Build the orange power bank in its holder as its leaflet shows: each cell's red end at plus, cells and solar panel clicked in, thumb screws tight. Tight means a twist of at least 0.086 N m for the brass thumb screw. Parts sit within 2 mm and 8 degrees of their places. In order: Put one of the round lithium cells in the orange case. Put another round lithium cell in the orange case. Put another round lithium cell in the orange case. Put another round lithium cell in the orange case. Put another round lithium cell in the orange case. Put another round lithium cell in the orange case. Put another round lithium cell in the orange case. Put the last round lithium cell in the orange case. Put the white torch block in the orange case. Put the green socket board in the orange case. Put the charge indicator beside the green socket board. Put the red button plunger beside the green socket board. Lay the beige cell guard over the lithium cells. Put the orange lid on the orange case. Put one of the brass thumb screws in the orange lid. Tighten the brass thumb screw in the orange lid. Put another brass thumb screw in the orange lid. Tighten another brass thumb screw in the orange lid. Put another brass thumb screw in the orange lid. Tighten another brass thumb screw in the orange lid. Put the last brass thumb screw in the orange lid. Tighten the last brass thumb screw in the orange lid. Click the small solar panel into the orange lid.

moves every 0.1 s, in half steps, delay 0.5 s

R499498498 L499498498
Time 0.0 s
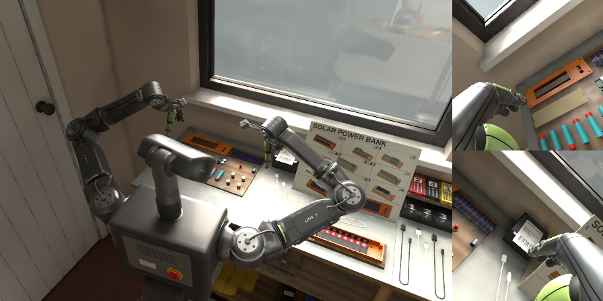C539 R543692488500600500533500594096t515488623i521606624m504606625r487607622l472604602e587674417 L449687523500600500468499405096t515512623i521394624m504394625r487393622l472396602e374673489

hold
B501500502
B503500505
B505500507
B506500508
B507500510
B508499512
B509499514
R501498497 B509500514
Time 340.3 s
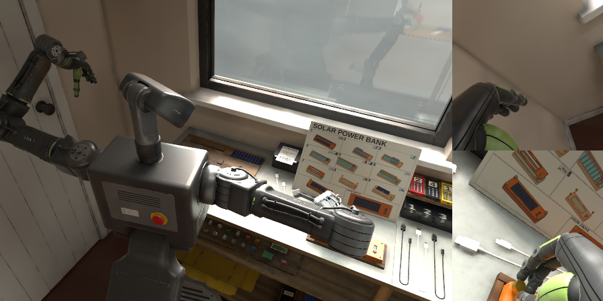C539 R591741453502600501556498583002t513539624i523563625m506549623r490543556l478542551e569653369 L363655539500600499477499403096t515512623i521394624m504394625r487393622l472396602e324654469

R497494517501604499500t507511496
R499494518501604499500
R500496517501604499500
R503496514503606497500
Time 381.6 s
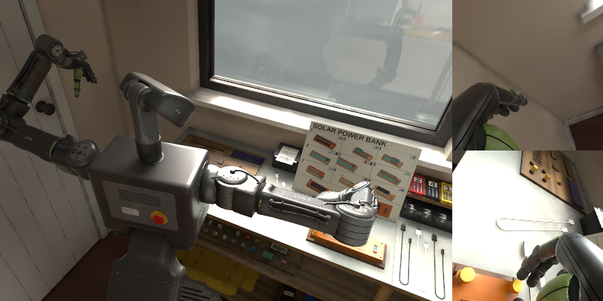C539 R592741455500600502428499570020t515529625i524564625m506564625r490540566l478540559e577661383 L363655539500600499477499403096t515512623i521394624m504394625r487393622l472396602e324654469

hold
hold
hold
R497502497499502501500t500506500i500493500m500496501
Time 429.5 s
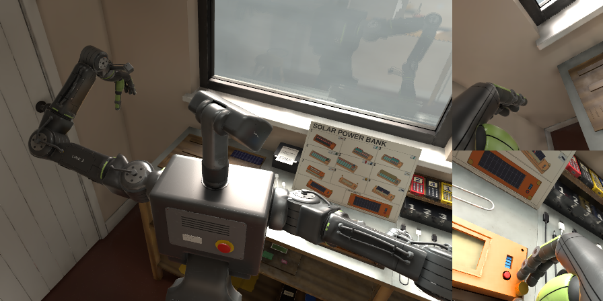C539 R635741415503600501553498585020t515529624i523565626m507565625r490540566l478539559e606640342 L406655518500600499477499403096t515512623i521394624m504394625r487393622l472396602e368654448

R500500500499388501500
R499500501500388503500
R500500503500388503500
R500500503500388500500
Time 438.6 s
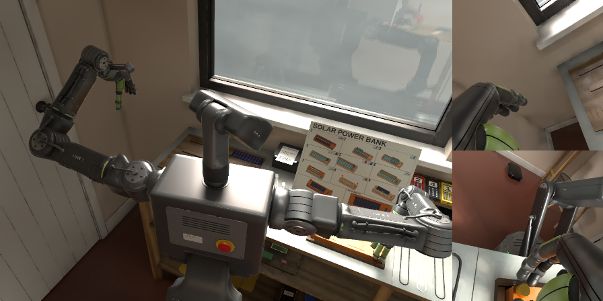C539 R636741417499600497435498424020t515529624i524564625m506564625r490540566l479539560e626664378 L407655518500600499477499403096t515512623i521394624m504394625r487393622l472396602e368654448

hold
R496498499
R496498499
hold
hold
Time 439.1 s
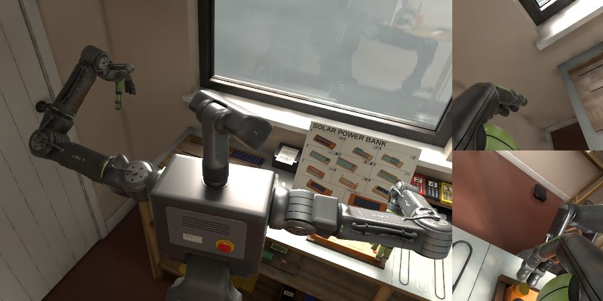C539 R636741417499600497442497419020t515529624i524564625m506564625r490540566l479539560e626665378 L407655518500600499477499403096t515512623i521394624m504394625r487393622l472396602e368654448

Rt500505500i500496500m500495500
R499498501500502500500
R499498501500504500500t500505500m500495500
R500498500500504500500t500505500i500496500m500495500
Rt499500500i500501500m500495500
R499498499500510500500m500495500
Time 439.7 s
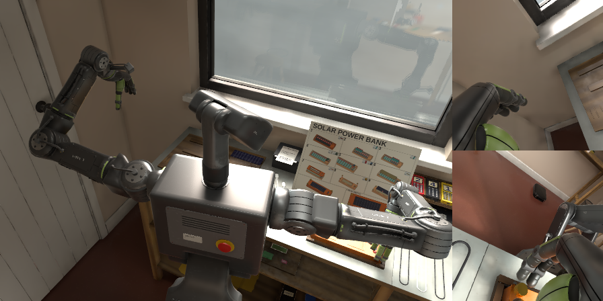C539 R635741417499600497442497419019t515530625i524563625m506564625r490540566l479539560e626665378 L406655518500600499477499403096t515512623i521394624m504394625r487393622l472396602e368654448

R500498497500546500500t500504499i499498500m500499500
R501500499500584500500t501510497i499496499m500499498r500500499l500500499
R503498497499602499500t502512497i499494499m499498498r500500497l501500497
R501498496500604500500t503511497m499496498
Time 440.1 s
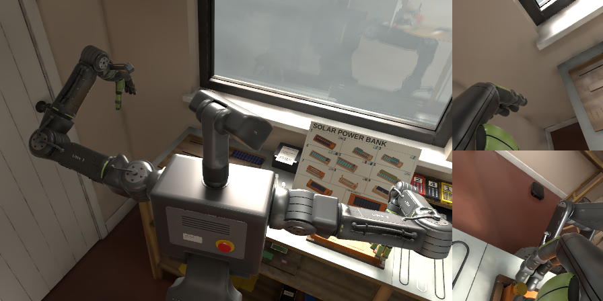C539 R635741417499600497440497420010t515534625i524560625m507557626r490540566l479539560e626665378 L406655518500600499477499403096t515512623i521394624m504394625r487393622l472396602e368654448

R500498497501604499500t503511497i499494498r500500497l501501497e490438476
R500498497501606499500t504512497i499494498r500500497l501501497
R499498496500606500500r500500497
R499498496500606500500t504512496r500500497l500500498
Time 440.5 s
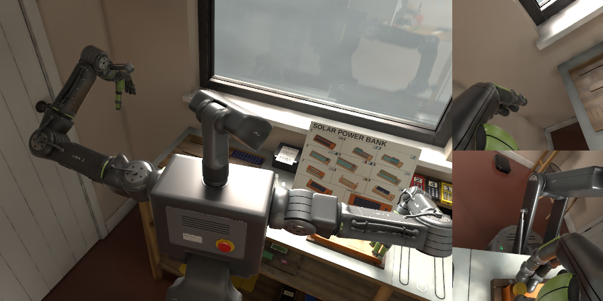C539 R635741417499600498408498461008t513535624i524560625m506556624r490540565l479539559e625659376 L407655519500600499477499403096t515512623i521394624m504394625r487393622l472396602e368654448

R496498496501606501500i499494498r500500497l500500498
R496498496503606500500
R494498497500604500500m500499499r500501498l500501498e466458452
R493496499500604500500
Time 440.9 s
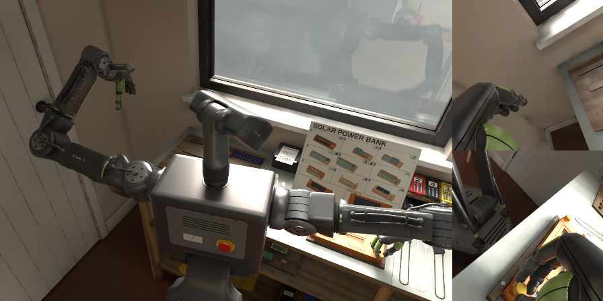C539 R636741417499600500407499537006t513536625i524559625m506554624r490540561l479540555e623646371 L407655518500600499477499403096t515512623i521394624m504394625r487393622l472396602e368654448

R494496500501604499500
R493498501501606499500t505511497i498493498r499501499l500501499
R492498500500604500500
R490500502500600503500e464562420
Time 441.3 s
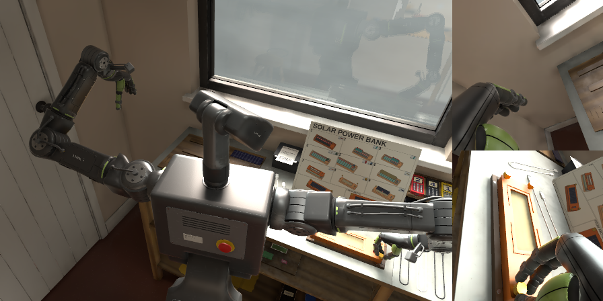C539 R636741416500600502461499592006t513536624i524560625m506554624r490540558l479540553e617635363 L407655518500600499477499403096t515512623i521394624m504394625r487393622l472396602e368654448

R490500502500602503500r500501499e478574445
R492500506500604500500
R493500507500602500500
R494498509500604500500
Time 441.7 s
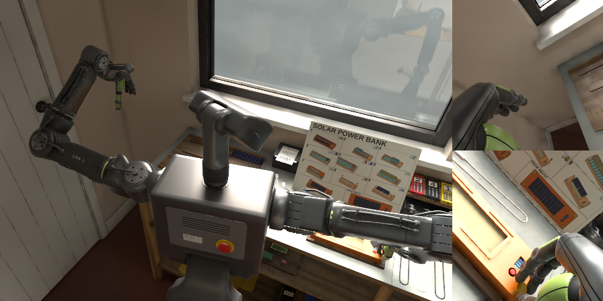C539 R636741415503600502537497593006t513536624i524560626m506554624r490541557l478541551e608637347 L406655518500600499477499403096t515512623i521394624m504394625r487393622l472396602e368654448

R496498510500604500500
R497500509497604500500i499491497m500498500r500501499
R499498507497604500500
R499498507499604499500
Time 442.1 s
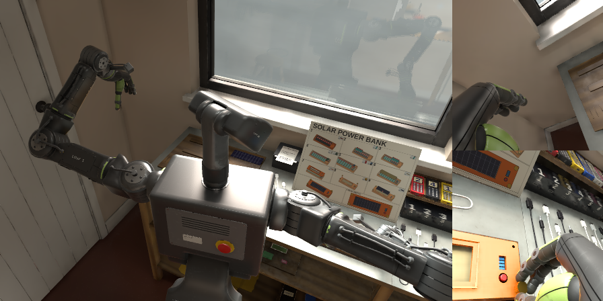C539 R635741414503600501592497540006t513537624i523561626m506555624r490542556l478542551e608652341 L406655518500600499477499403096t515512623i521394624m504394625r487393622l472396602e368654448

R501498507499604499500
R501498507499600501500
R501496504500566500500
R501496504499526499500
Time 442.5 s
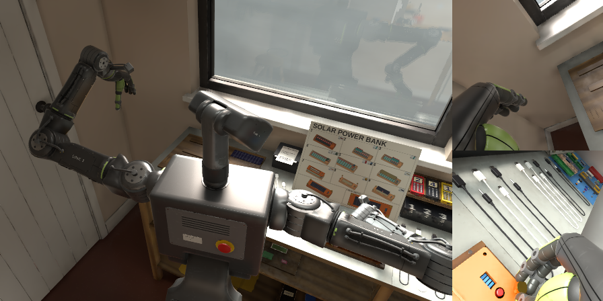C539 R634741415503600499593497464006t514537624i524560626m506554624r490543556l478542551e619661358 L406655518500600499477499403096t515512623i521394624m504394625r487393622l472396602e368654448

hold
R501498501500500500500
Rt504509497i498493497m500499499
Rt502503499i499497499m500499500
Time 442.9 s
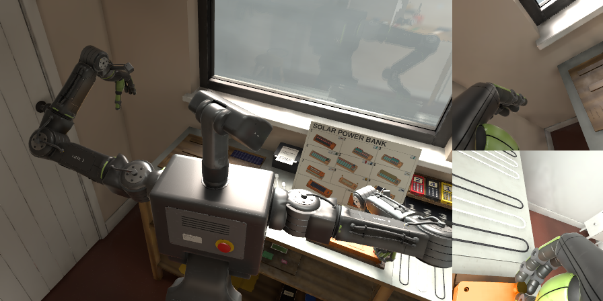C539 R634741416502600496552496415006t514536624i524560626m506554625r490543556l478542551e624663372 L406655518500600499477499403096t515512623i521394624m504394625r487393622l472396602e368654448

R503496503500498500500t500499500i500501500m500501500
R501496501500496500500t500497500i500503500m500503500
R501498501501490499500t500495500i500505500m500505500
R501498499500454500500t501494500i500506500m500509500r500499502l501498502
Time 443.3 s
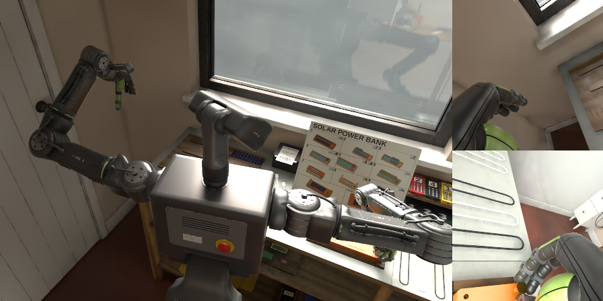C539 R634741416502600496550495413006t514536624i524560625m506554625r490543556l478542551e625663373 L406655518500600499477499403096t515512623i521394624m504394625r487393622l472396602e368654448

R500500497500410500500t501496500i500501500m501509500r500498506l500498505e478496439
R497500497500388500500m501507500r500499505l500499504
R497498497500384500500m501502501r500499503l500499503e452482397 Le500502503
R500496497500384500500t501500500m500499501r500498503l500500502
